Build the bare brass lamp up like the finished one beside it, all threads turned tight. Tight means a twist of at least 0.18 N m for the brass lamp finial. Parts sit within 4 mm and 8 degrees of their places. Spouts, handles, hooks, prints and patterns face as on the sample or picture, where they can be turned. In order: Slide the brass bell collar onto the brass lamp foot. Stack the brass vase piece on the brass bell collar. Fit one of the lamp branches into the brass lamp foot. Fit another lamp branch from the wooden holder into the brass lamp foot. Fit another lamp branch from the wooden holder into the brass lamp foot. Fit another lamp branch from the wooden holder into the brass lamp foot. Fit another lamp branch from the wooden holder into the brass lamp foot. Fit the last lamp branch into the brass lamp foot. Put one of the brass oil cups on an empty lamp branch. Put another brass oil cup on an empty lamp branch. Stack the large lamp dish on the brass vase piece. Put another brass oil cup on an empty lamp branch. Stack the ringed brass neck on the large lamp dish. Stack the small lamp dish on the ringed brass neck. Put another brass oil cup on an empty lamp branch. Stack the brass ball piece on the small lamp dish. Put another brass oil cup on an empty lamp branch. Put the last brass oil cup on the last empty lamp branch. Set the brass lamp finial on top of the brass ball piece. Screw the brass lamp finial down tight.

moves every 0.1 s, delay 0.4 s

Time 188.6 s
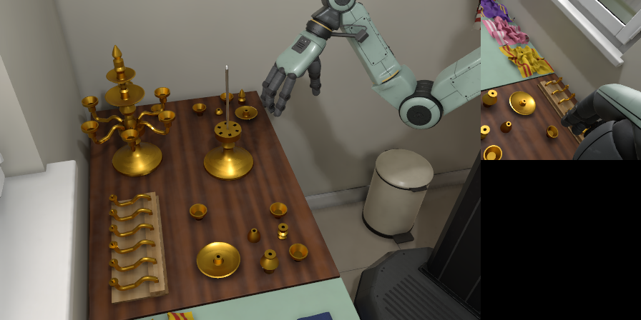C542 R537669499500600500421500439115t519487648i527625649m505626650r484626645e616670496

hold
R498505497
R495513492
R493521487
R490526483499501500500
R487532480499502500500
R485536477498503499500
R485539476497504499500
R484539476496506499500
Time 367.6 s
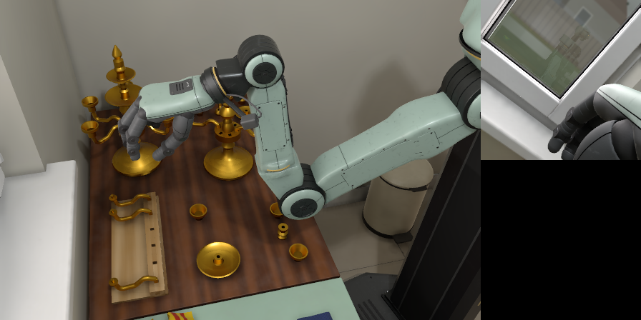C542 R460642416458591496411458482023t520535648i531577650m508577650r487549579e534685432

R500521500e500521500
R500521500e501521500
R500519500e500519500
R500518500e499519500
R500520500e500520500
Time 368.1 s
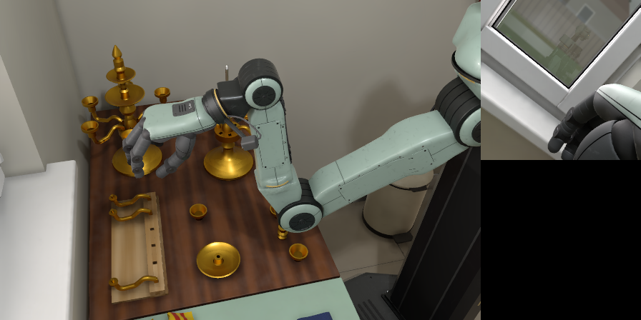C542 R460653416458591496411458482023t520535648i531577650m508577650r487549579e534697432

R500520500e500520500
R500519500e499519500
R500517500e498517500
R500514499e497515499
R500510499e498511500
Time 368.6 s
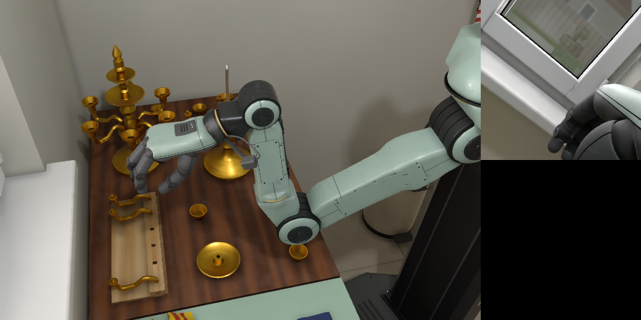C542 R460664416458591496411458482023t520535648i531577650m508577650r487549579e534708432

R500507500e499507500
R501504501
hold
R500501500
hold
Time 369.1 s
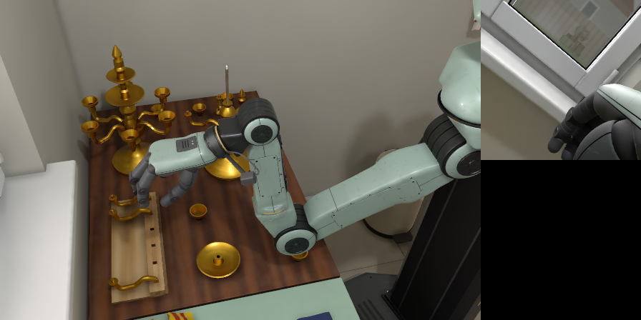C542 R460672416458591496411458482023t520535648i531577650m508577650r487549579e533715432

hold
hold
R495511497501504498500
R490522495502508497500
R487528493503512496500
R487530492503514495500
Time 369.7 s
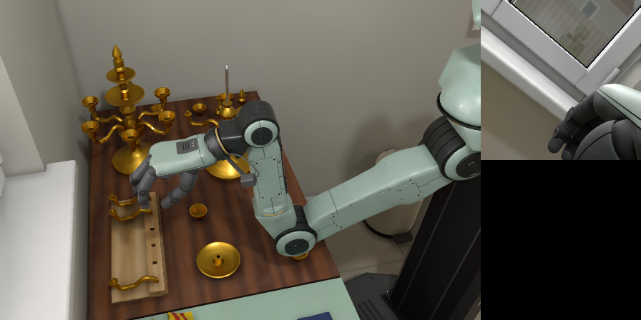C542 R460673416458591496411458482023t520535648i531577650m508577650r487549579e534716432

R487531492503516494500
R487531493503517494500
R487530494502517494500
R488530495502517495500
R488529496501518495500
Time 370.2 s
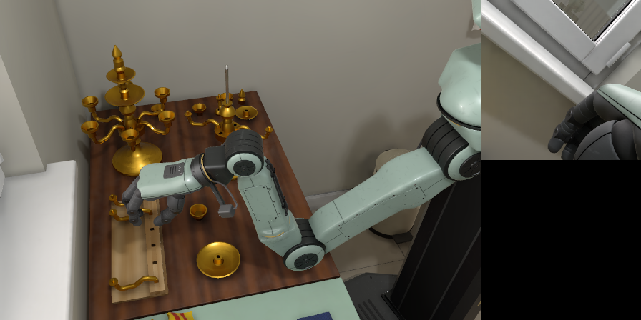C542 R454688413468594508406467502023t520535648i531577650m508577650r487549579e539720423

R489528496500518495500
R489526496500517496500
R490526497500517496500
R490524498499517496500
R490523499498517497500
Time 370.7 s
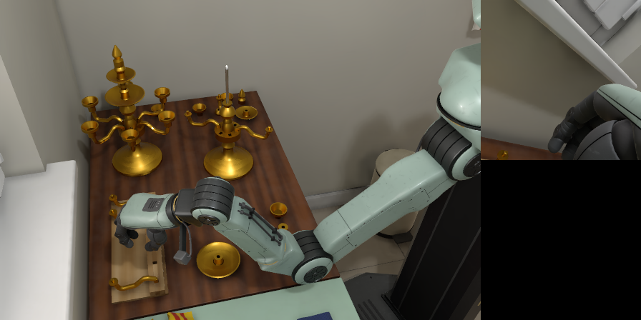C542 R448704411483597519409478534023t520535648i531577650m508577650r487549579e541719415

R491523500498518497500
R491521500497518497500
R492519500497517498500
R493518501497517499500
R493516502496517499500
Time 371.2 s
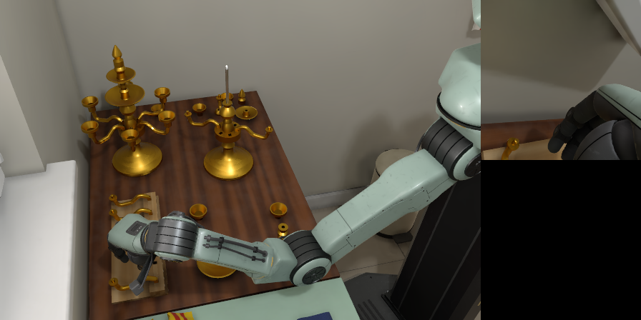C542 R443718410498598520424485563023t520535648i531577650m508577650r487549579e537712411

R493514502495517499500
R493513502495517500500
R494510503496517501500
R495507503496516502500
R496505503496514502500
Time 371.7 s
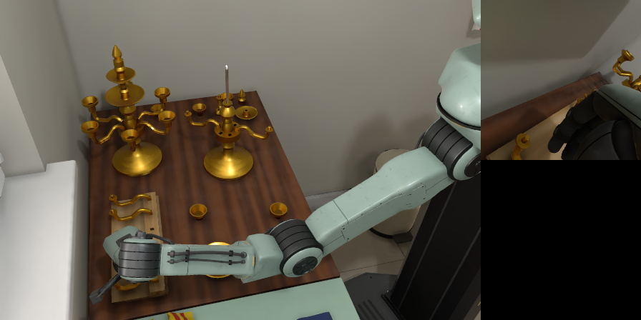C542 R439728411507599512449493586023t520535648i531577650m508577650r487549579e531699410

R497504503497510502500
R499503502498507501500
R500502501498504501500
R499501500
hold
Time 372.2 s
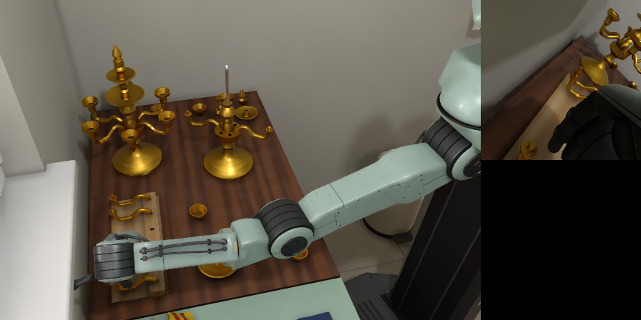C542 R437732412507600503475499597023t520535648i531577650m508577650r487549579e525685411

hold
hold
R501505500
R501510500
R500515500
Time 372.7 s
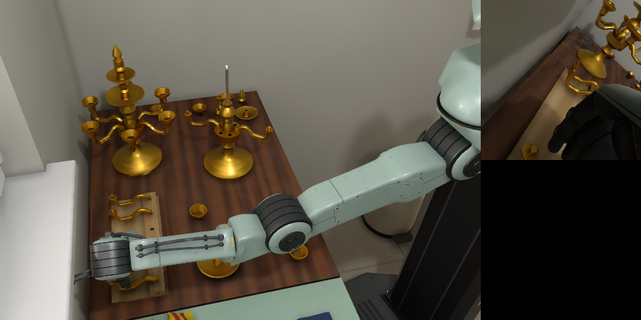C542 R436733412506600501479500598023t520535648i531577650m508577650r487549579e525684411

R500517500
R500516500
R500513500
R500508500
R500505500
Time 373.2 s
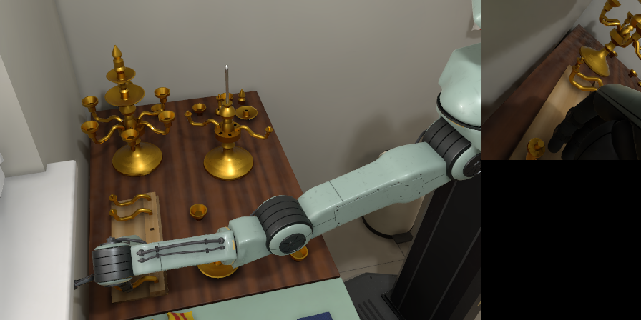C542 R437739412506600501479500598023t520535648i531577650m508577650r487549579e525686411

hold
hold
hold
hold
Rt500503500i500495500m500497500
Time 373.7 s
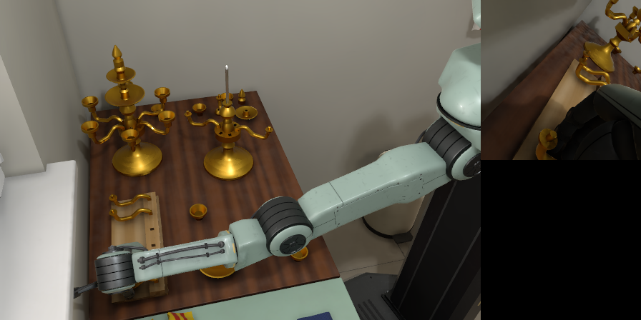C542 R437744412506600501479500598023t520535648i531577650m508577650r487549579e525686411

Rt500504500i500494500m500495500
Ri500494499
Rt499504500i500493499m500495500
Rm500495500
Rt500504500i500496500m500495500
Rt500499500i499501500m500495500
Rt500501500i499499500m500499500
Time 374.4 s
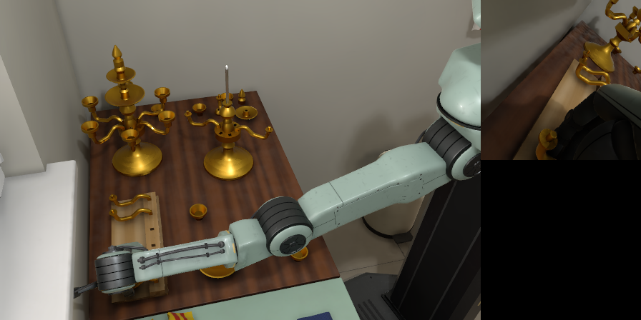C542 R437744412506600501479500598012t520539648i531570650m508572650r487549579e525686411

Rt501510497i499495498m500496497r500500499
Rt502521493i498490496m500492495r500500496
Rt503526490i498487495m499489494
Rr500500496
Rm499489495r500500497
Rt502523491r500500497
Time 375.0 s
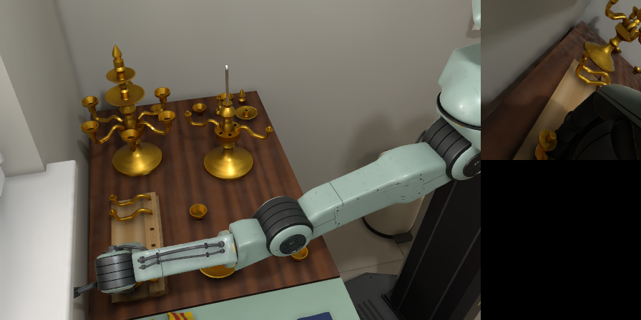C542 R437744412506600501479500598007t520541648i531567650m508567649r487549578e525686411

Rr500501497
hold
Rr500501497
R500499500500500501500
R500497500500500503500r500501497
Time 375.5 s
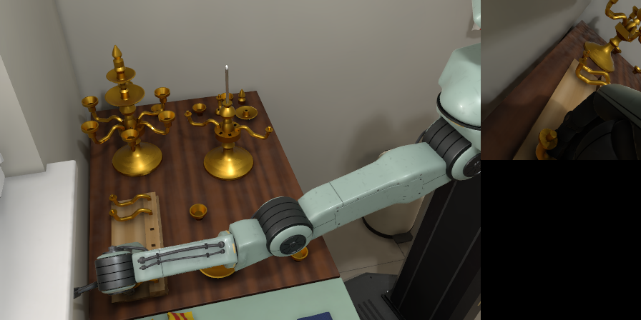C542 R437744412506600501479500598006t520542648i531567650m508567650r487549572e525686411

R501495500499500503500
R501494500
R501493500500500500500r500501499
R500492500
R500490500
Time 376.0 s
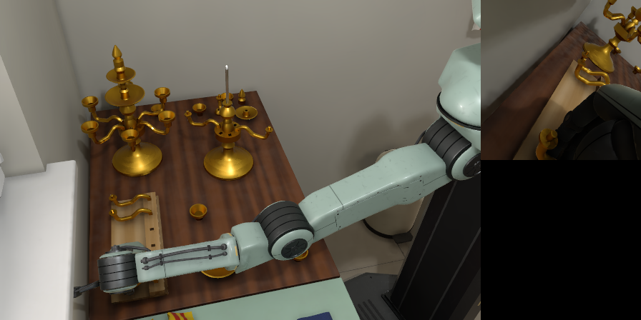C542 R437742412502600500479500598006t520542648i531567650m508568650r487551568e527692412

R500488500
R501487500501498500500
R502489499501495499500
R504491497502492498500
R505490497503488498500
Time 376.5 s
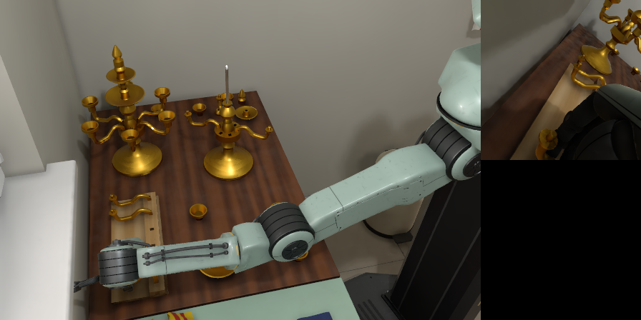C542 R437738412502600500479500598006t520542648i531567650m508568650r487552567e526691412

R506489497504485499500
R506487497504484499500
R507485497504483499500
R507484497505483500500
R507483497505482501500
